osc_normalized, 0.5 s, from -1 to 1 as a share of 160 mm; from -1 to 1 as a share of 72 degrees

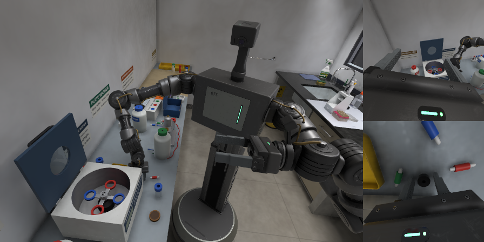R 413 -318 19, -1 0 -100, -72 69 1, 48. L 548 158 644, 41 -91 -7, -87 -37 -32, 110. Base. Camera 890 264 940, -69 -46 -56, -59 80 7

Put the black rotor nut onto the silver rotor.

[0.004, 0.001, -0.008, 0.000, 0.000, 0.000, 0.85, 0.000, 0.000, 0.000, 0.000, 0.000, 0.000, -1.00, 0.000, 0.000, 0.000]
